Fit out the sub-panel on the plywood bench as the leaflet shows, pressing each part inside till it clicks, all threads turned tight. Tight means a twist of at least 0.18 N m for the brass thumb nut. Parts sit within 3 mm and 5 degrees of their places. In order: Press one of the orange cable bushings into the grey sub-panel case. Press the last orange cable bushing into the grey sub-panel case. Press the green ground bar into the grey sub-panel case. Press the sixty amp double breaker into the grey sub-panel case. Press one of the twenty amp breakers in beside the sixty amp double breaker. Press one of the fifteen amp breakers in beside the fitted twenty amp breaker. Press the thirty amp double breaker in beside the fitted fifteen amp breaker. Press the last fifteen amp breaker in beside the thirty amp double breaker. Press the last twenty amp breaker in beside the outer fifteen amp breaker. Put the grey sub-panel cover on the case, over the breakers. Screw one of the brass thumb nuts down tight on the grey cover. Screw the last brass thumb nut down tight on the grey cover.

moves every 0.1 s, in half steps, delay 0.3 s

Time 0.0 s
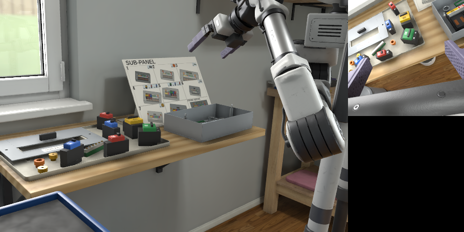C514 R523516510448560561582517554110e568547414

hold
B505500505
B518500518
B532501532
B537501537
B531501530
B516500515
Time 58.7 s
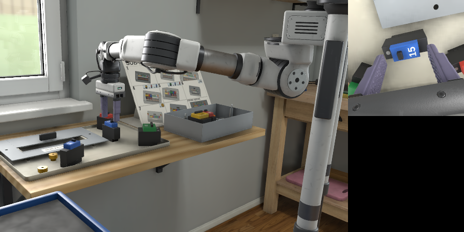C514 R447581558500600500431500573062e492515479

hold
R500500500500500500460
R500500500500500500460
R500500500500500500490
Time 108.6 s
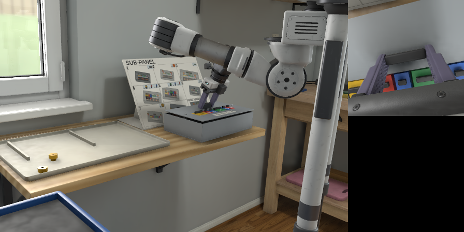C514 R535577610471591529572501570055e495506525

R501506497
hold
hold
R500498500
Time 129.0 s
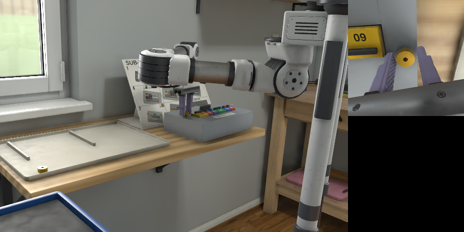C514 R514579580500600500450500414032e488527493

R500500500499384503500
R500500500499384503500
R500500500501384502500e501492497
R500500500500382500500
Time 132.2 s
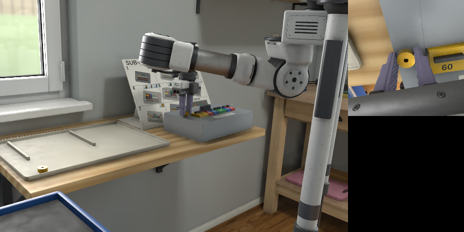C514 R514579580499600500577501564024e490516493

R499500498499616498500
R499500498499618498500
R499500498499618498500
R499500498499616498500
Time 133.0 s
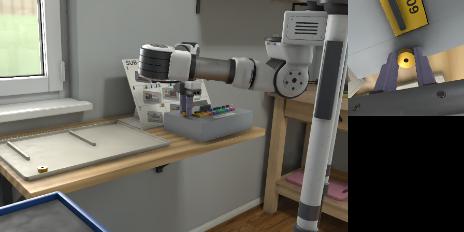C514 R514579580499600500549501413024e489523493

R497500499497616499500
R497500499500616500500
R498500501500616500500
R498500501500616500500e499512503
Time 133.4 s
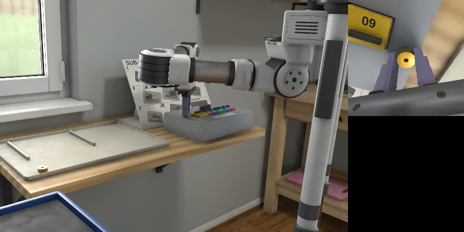C514 R514579580500600500475500403024e488526493

R498500501500616500500
R498500501499590498510
R498500501499544498508
R498500501500512500500
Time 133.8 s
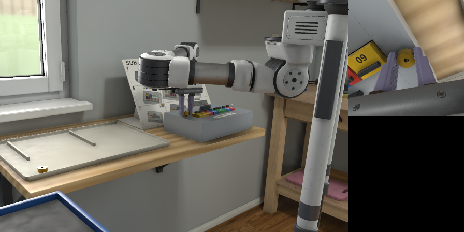C514 R514579580500600500410500456024e488528493

hold
hold
hold
R501500502500474500500
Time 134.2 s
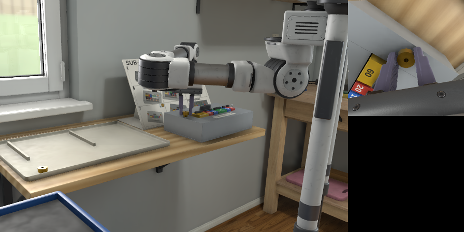C514 R514579580500600499400500497027e488529494

R500500500500428500500
R500500500501394502500e501494502
R502498499501384502500
R502500499500384500500
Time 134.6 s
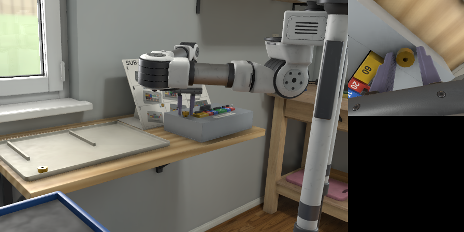C514 R514579580500600500401500489032e488529494

R500500500500384500500
R498500501501384502500e501492502
R500500500499384503500
R500500500500384500500
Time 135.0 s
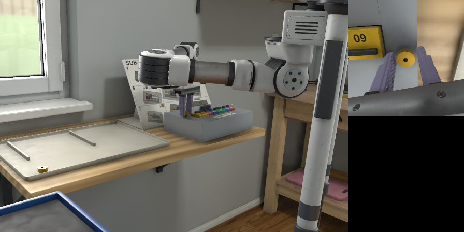C514 R514579580500600500440500420032e488527493

R500500500500384500500
R500500500501384502500
R500500500501384502500e502488499
R500500500500384500500
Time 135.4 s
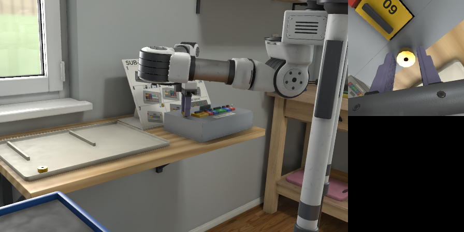C514 R514579580500600500534500406032e489525493

R500500500500382500500
R500500500499382503500e501488502
R499500498499384503500
R500500500501384502500
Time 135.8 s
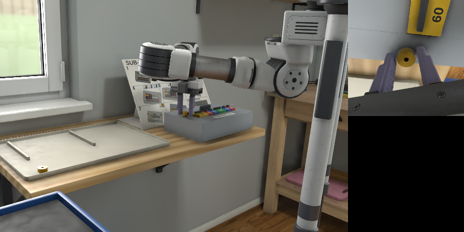C514 R514579580500600500594500465032e489522493

R500500500501384502500
R500500500500384500500
R500500500500384500500
R500500500501384502500e502484496
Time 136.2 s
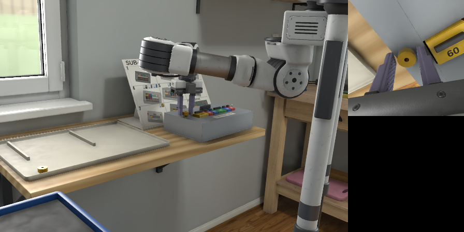C514 R514579580499600500592501540032e489518493

R499500498499384503500
R500500500498384501500
R500500500501384502500
R500500500501410502488
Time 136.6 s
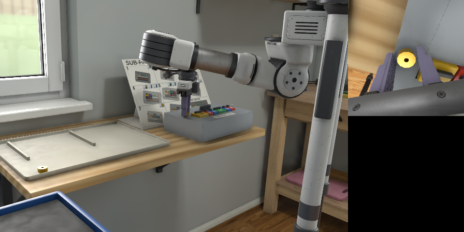C514 R514579580500600500518500598032e490514493

R500500500500456500500
hold
hold
R502500499500500500500
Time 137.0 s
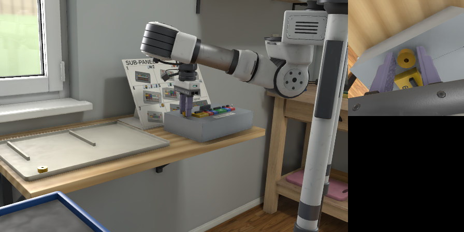C514 R514579580499600500448500586032e491509493

hold
R500500500500500500495
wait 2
R500500500500548500500e496518498
R500500500500598500500
R500500500499616498500
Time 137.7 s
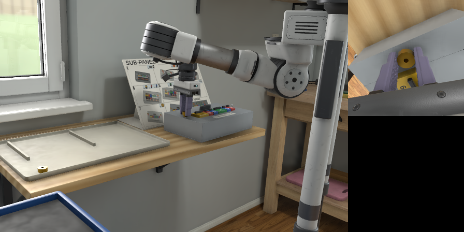C514 R514579580500600500447500585024e491509493

R502500499499616498500
R502500499499616498500
R502500499499616498500
R502500499499616498500
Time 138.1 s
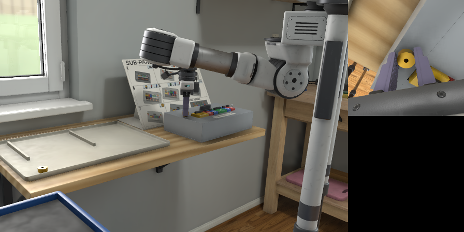C514 R514579580499600500501500600024e490513493

R501500497498616497500
R501500497498616497500e497524502
R501500497499616498500
R501498497499616498500
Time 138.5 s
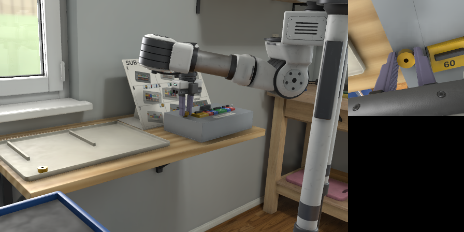C514 R514579580499600500577501564024e490517493

R499500498499616498500
R499500498499618498500
R499500498499618498500
R499500498499616498500e499516503
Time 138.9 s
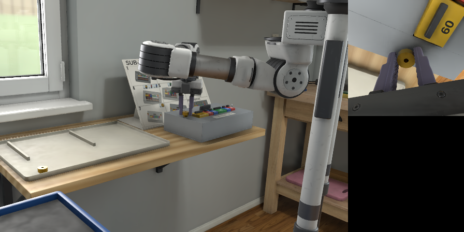C514 R514579580499600500596501472024e489521493

R499500498499616498500
R497500499497616499500
R497498499497616499500
R497500499499616498500
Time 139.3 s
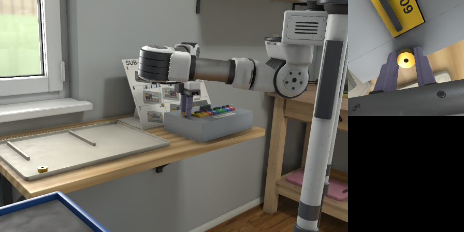C514 R514579580499600501539501408024e489524493

R497500499499616498500e499514503
R497500499500616500500
R498500501500616500500
R498500501500616500500
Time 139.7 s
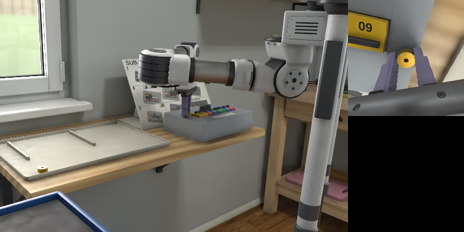C514 R514579580500600500465500406024e488526493

R498498501499608498510
R498498501499568498508
R498498501500524500500
hold
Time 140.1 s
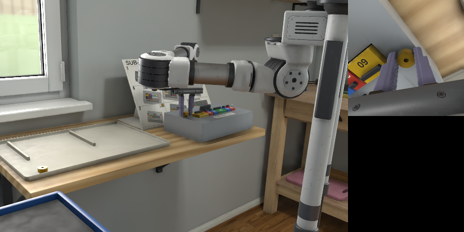C514 R514579580499600500403499476024e488529493

R501500502500492500500
R501502502500452500500e499504498
R500500500500410500500
R500500500501390502500
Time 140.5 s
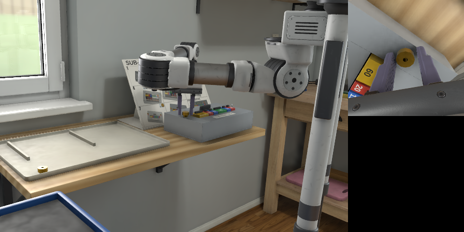C514 R514579580499600500400499495032e488529494

R500500500501386502500
R500500500500386500500e501492502
R500500500500386500500
R500500500501386502500
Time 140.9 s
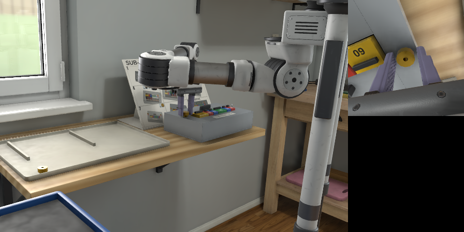C514 R514579580499600500424499435032e488528494

R502500499501386502500e501492497
R502500499500386500500
R500500500500386500500
R497500499498386501500
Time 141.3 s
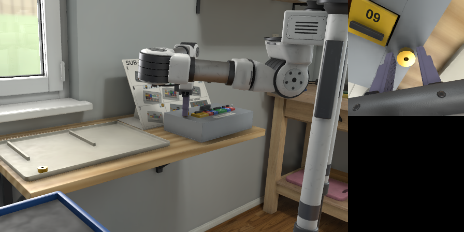C514 R514579580499600500488500401032e488526493

R500500500499386503500e500490500
R500500500501386502500
R500500500501386502500
R500500500501386502500
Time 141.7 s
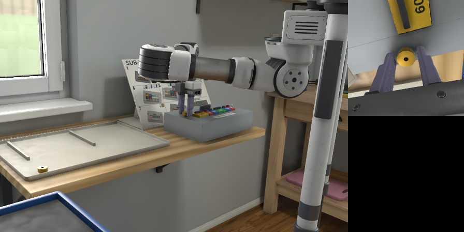C514 R514579580500600499575500434032e489523493

R500500500501386502500
R500500500500386500500
R500500500500386500500
R500500500501386502500e503488501
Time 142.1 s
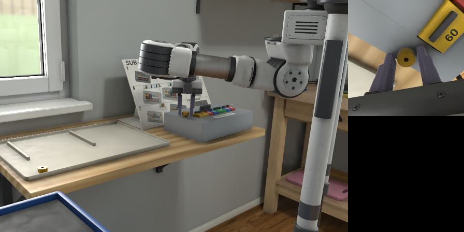C514 R514579580499600500600501502032e489520493

R500500500501386502500
R500500500500386500500
R499500498498394501486
R500500500498432501500
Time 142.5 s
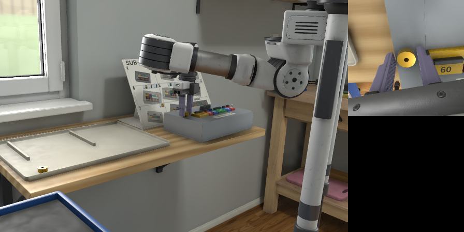C514 R514579580499600500555500583032e489517493

hold
hold
hold
hold
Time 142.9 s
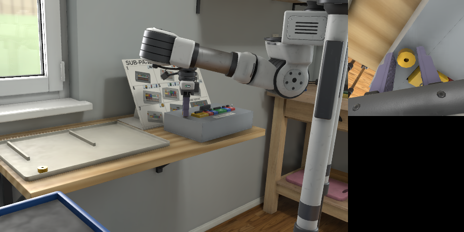C514 R514579580500600499496501600032e490513493

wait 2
R499500498500546500500
R500500500502590499500
R500500500502608499500e496526498
R500500500501610497500
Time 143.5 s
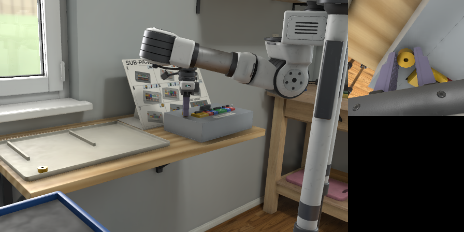C514 R514579580500600499501501600024e490513493

R499500498499610498500
R499500498499610498500
R499500498499610498500
R499498498499608498500
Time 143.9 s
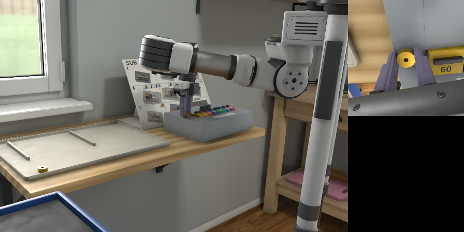C514 R514579580500600500572500569024e489517493

R499498498501608497500
R499498498501610497500
R499498498499610498500
R499498498499610498500
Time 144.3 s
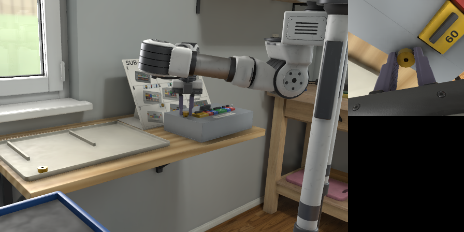C514 R514579580499600500600501494024e489520493

R499498498499610498500e498516501
R499498498499608498500
R499498498499608498500
R497498499499610498500
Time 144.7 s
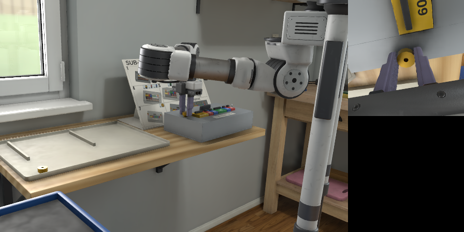C514 R514579580499600500563500423024e489523493

R497498499499610498500
R497498499499604498500
R498498501500578500500
R498498501500550500500
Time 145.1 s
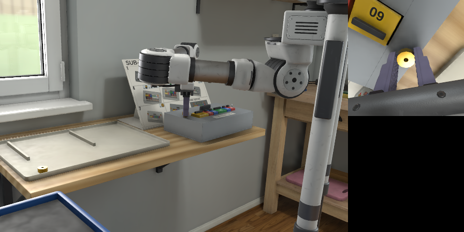C514 R514579580500600500487500401024e488526493

R498498501500536500500e499510503
R498498501500532500500
R498498501500532500500
R498498501500532500500
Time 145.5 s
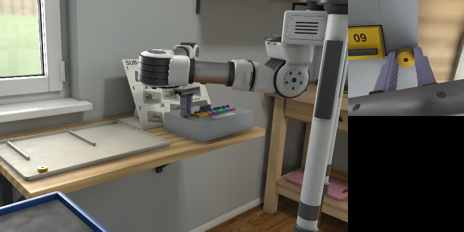C514 R514579580500600500439500421024e488527493

R498498501500532500500
R498498501500532500500
R498498501500532500500
R498498501500532500500
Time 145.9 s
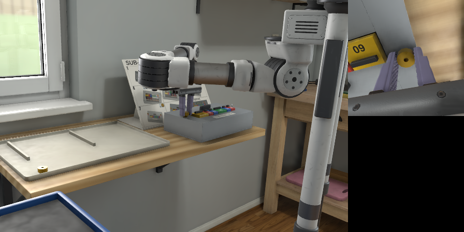C514 R514579580500600500423500436024e488529494

R500500500500500500500
hold
hold
hold
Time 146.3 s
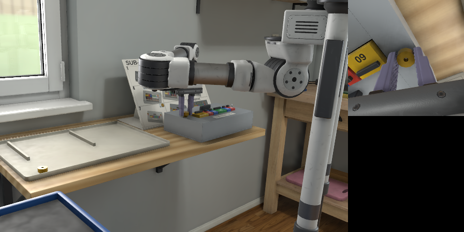C514 R514579580500600500410500456024e488529494

hold
R500500500500500500500
R500500500500510500500
R500500500500522500500
R500500500500518500500
R500500500500508500500
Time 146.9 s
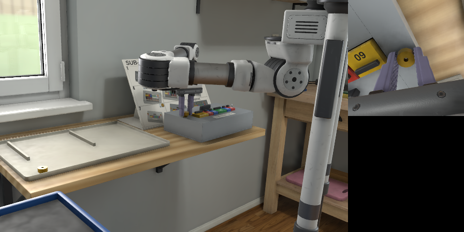C514 R514579580500600500413500451024e488529494

hold
hold
R500500500500502500510
R500500500500502500509
hold
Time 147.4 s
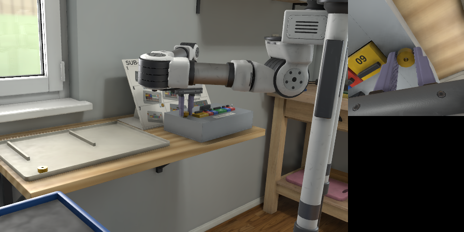C514 R514579580500600500409500459024e488529494

hold
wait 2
R500490500
R500474500
R494452494501496502500
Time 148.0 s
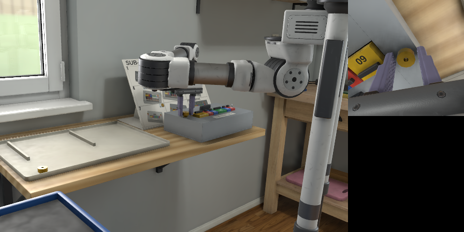C514 R514579580500600500408500460033e488529494

R483430485503486505500
R464426466506466510500
R439442444512442516500
R423464431517426520500
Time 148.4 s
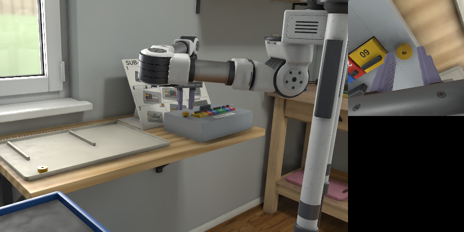C514 R513572579499600500409499458033e488526493

R416484423523422521500e534500389
R412494421525420517500e539516390
R412498421527420513500e544522398
R412498418525418510509e546520409
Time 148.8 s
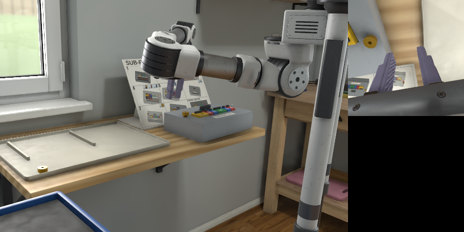C514 R499561566485599508437496422033e492518477

R413498415525418506500e547522421
R412498414525418503500e544528432
R411500412524418501500
R413502411523418499500
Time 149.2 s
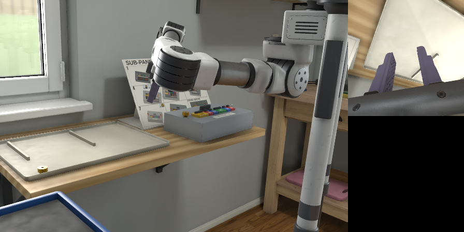C514 R480560548469594513494511401035e502522455

R413502411523418499500
R413504411525418498500
R414510410526418496500
R415518412523418492500e509528492
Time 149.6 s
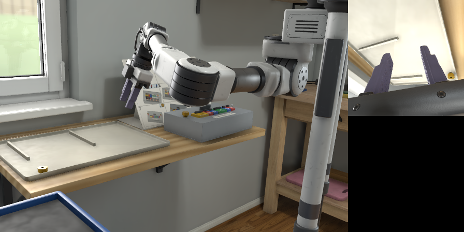C514 R461560529463592509552529419042e511528442

R416528413523418488500e502530499
R419540414523418483500e492530510
R423552416519420478500
R426562421517422475500
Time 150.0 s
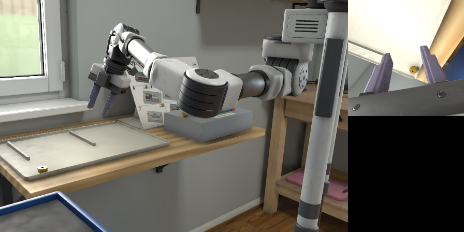C514 R442563509464593503589535471042e515533437

R430570424514424470500
R439568430510432470500
R449558442506442475500
R462542458502456480500
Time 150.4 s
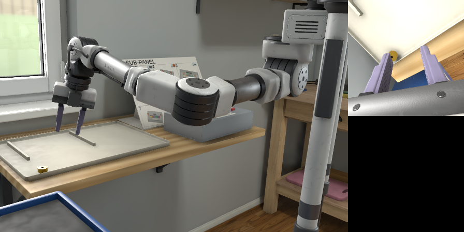C514 R427573493478597501594521526042e512538441

R474526474500470488500
R485514488498484494500
R493504497
hold
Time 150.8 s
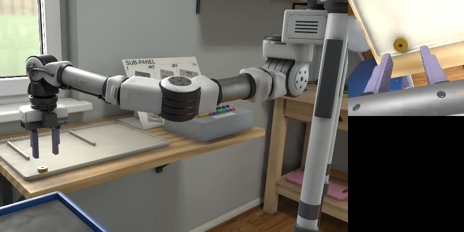C514 R416587479499600501574500567042e503539452

hold
hold
R498506501
R498514504499502503500
